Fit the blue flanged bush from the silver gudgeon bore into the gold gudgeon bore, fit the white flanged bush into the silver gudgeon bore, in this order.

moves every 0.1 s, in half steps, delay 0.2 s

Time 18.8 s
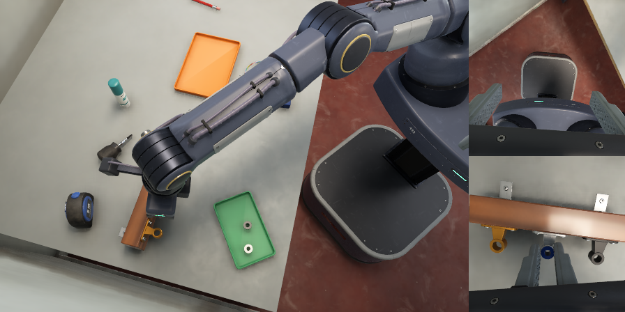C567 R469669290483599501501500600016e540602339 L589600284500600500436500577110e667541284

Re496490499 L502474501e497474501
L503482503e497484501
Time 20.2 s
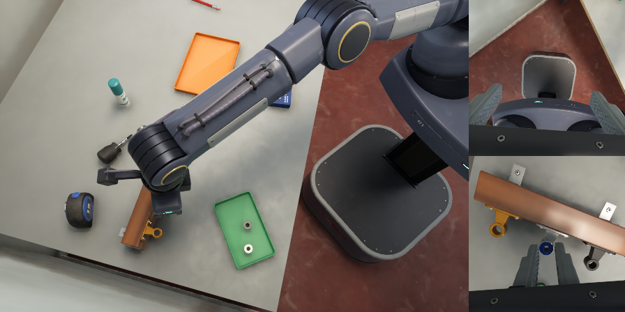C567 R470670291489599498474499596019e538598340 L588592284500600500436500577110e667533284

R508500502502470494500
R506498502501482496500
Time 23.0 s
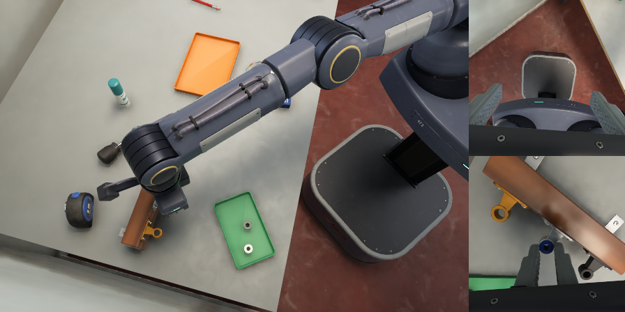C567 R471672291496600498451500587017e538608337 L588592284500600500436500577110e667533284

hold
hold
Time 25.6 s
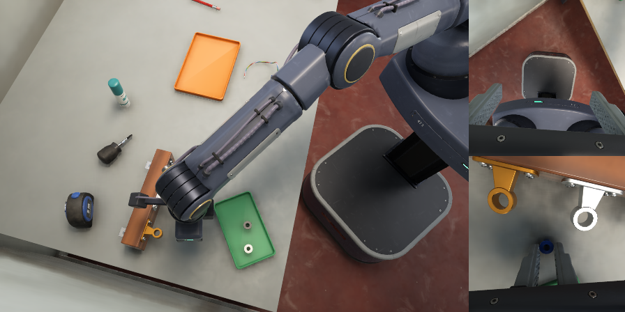C567 R483683282495600500492500600018e541603334 L588592284500600500436500577110e667533284

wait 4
R502500501
hold
hold
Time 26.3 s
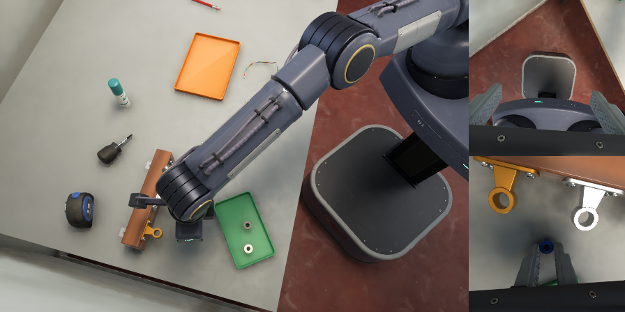C567 R483683282495600500492500600018e541603334 L588592284500600500436500577110e667533284

R501500503499500502510
R501500503499500502507
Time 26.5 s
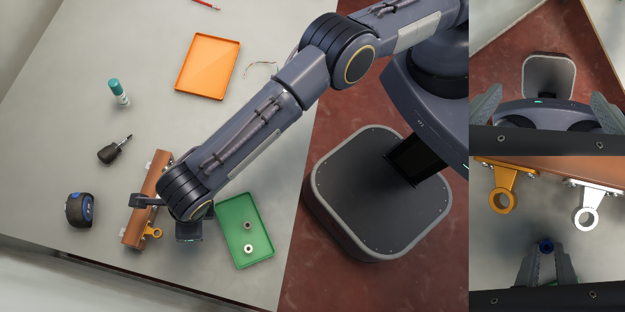C567 R483683282495600500492500600018e541603334 L588592284500600500436500577110e667533284

R502500501500500500500
hold
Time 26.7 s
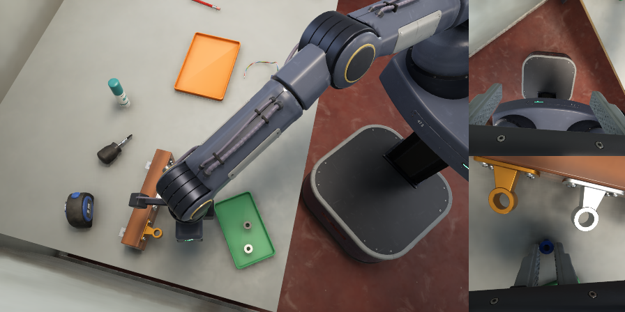C567 R482683282494600500492500600018e541603334 L588592284500600500436500577110e667533284

R502500501499500502500
R499496502498500512500
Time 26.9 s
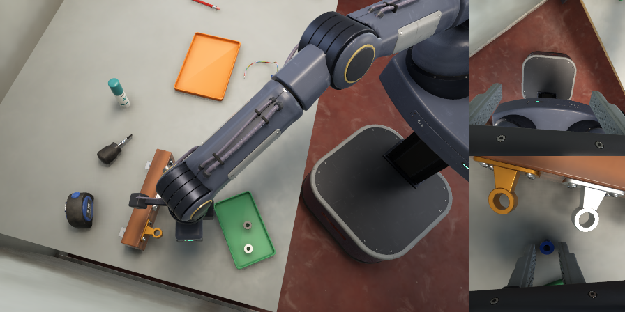C567 R482684282495600500492500600028e541603334 L588592284500600500436500577110e667533284

R499496502499500525500
R497494501499500531500
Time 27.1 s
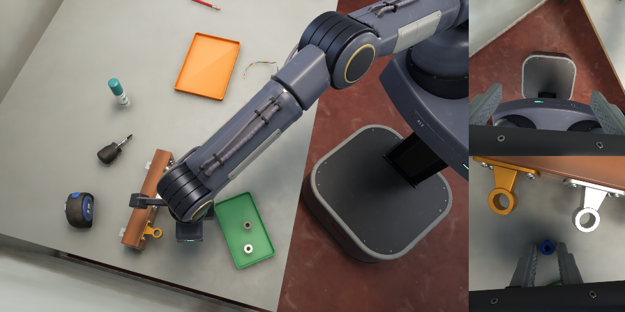C567 R482684282493600499492500600025e541603334 L588592284501600500436500577110e667533284

R497496501498500533500
R496496501497500535500
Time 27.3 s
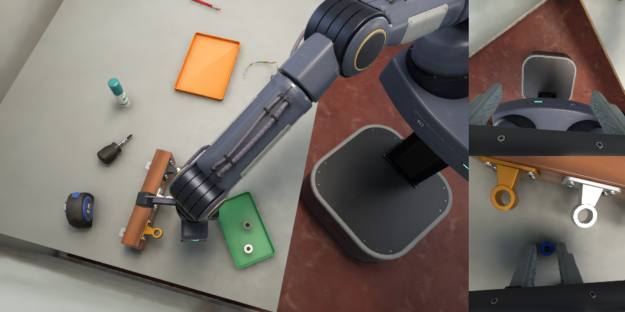C567 R482684282483598499492500600025e542596335 L588592284500600500436500577110e667533284

R496494501498500533500
R496492501497500530500
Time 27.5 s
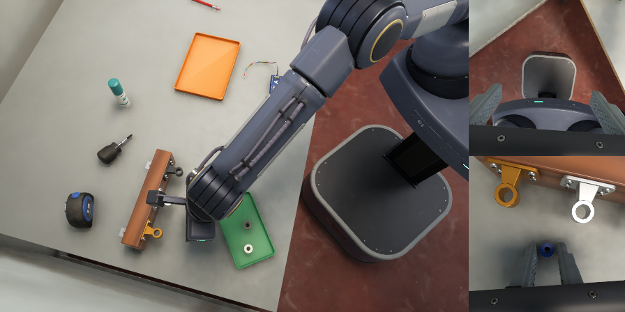C567 R481683282470596498492500600025e545590334 L588592284501600500436500577110e667533284

R496494501498500527500
R497496501498500518500
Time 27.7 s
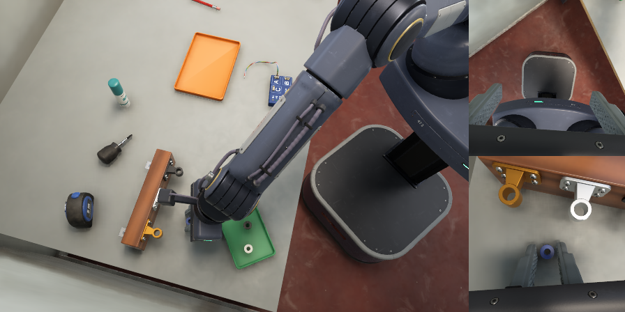C567 R481683282459591497492500600025e548585331 L588592284501600500436500577110e667533284

hold
hold
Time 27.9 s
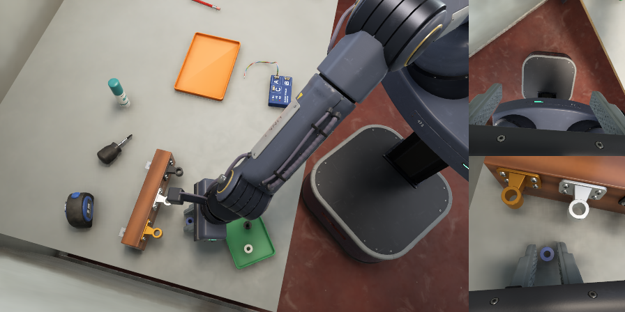C567 R480683282451587496492500600025e552583328 L588592284501600500436500577110e667533284

R502498501500500500497
hold
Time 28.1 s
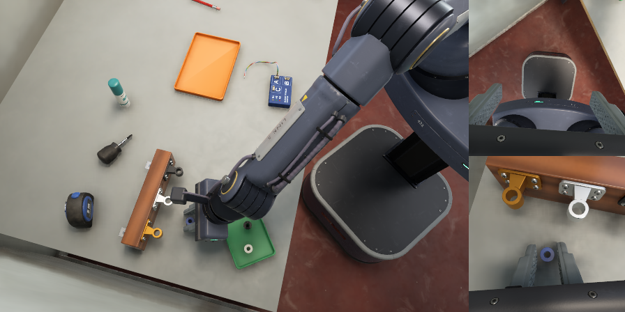C567 R480683282450586496492500600025e554582327 L588592284500600500436500577110e667533284

hold
hold
R501498503500500500497
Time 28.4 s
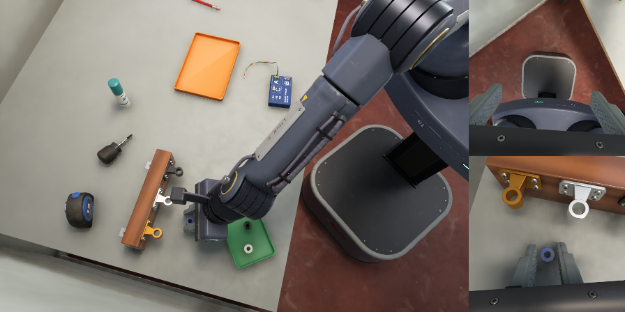C567 R480683282450586496492500600024e554582327 L588592284500600500436500577110e667533284

hold
R502498501500500500497
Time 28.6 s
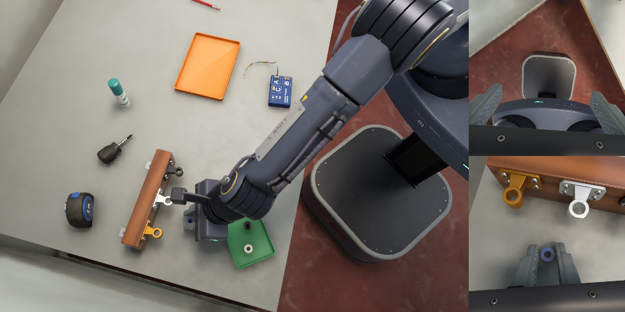C567 R480683282450586496492500600022e554582327 L588592284500600500436500577110e667533284

R502498501
hold
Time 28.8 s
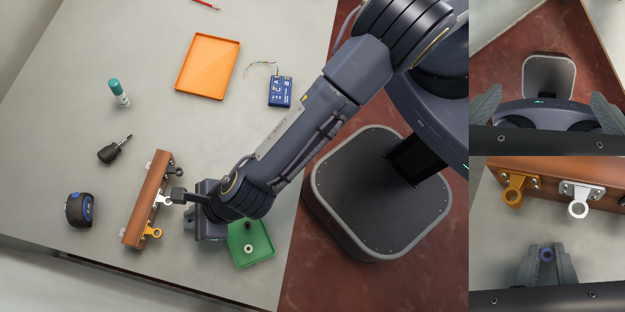C567 R480683282450586496492500600019e554582327 L588592284500600500436500577110e667533284

hold
R502478501
R502454501
